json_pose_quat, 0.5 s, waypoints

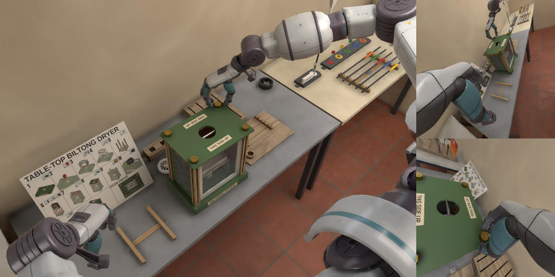R 753 -118 300, -1 -1 -100, 71 71 -1, 36, tips 22 29 153, 34 86 154, 9 86 155. L 458 520 439, 0 0 -100, -70 71 0, 77, tips 21 -9 154, 30 -106 155, 6 -107 154. Base. Camera 11 572 1241, 50 -43 -75, -65 -76 0
{"right": {"position": [0.753, -0.118, 0.300], "rotation": [0.004, -0.382, -0.924, 0.006], "gripper": 0.036, "thumb": [0.022, 0.029, 0.153], "index": [0.034, 0.086, 0.154], "middle": [0.009, 0.086, 0.155]}, "left": {"position": [0.458, 0.520, 0.439], "rotation": [0.000, -0.380, 0.925, 0.000], "gripper": 0.077, "thumb": [0.021, -0.009, 0.154], "index": [0.030, -0.106, 0.155], "middle": [0.006, -0.107, 0.154]}, "base": [0.000, 0.000, 0.000]}

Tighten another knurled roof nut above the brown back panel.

{"right": {"position": [0.753, -0.118, 0.299], "gripper": 0.027, "thumb": [0.022, 0.033, 0.153], "index": [0.034, 0.082, 0.154], "middle": [0.009, 0.079, 0.155]}, "left": {"position": [0.457, 0.520, 0.439]}}
